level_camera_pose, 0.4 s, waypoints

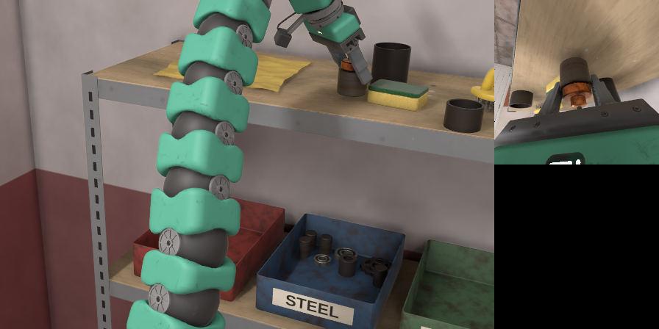R 204 285 1155, 51 83 22, -40 1 92, 53. Camera 1835, 1 38 93, 100 -3 0
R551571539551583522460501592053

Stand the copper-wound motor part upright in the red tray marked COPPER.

R547567537551583522460501592043
